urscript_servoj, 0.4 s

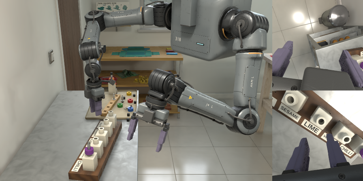R joints 85 43 -105 104 -72 -8 147, 447 -223 1071, 0 0 -100, -5 100 0, 35. L joints 13 18 -24 118 41 -110 19, 490 220 1143, 33 1 -94, 50 -85 17, 94. Torso joints 637. Camera 967 874 1640, -52 -77 -36, -82 57 -1
servoj([1.4788, 0.7476, -1.8412, 1.8138, -1.2596, -0.1446, 2.5700]) # right
rq_move(159) # right
servoj([0.2318, 0.3080, -0.4196, 2.0624, 0.7136, -1.9201, 0.3329]) # left
rq_move(0) # left
set_torso([0.637])

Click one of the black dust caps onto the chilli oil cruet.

servoj([1.4484, 1.0171, -1.9271, 2.0145, -1.1721, -0.2479, 2.2340]) # right
servoj([0.2321, 0.3088, -0.4208, 2.0621, 0.7134, -1.9199, 0.3344]) # left
